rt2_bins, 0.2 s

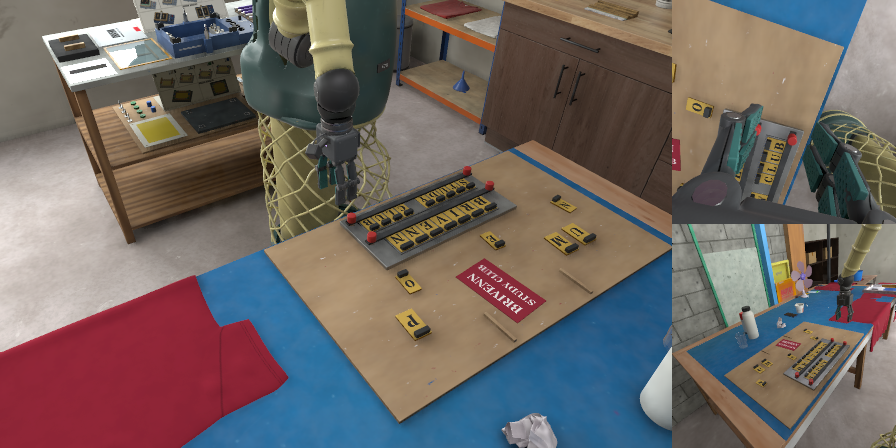R 453 -509 186, 0 0 -100, -96 29 0, 60. Base. Camera 1056 -1213 845, -50 58 -64, 76 65 0

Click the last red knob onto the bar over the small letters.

1 128 128 128 128 128 128 119 128 128 128
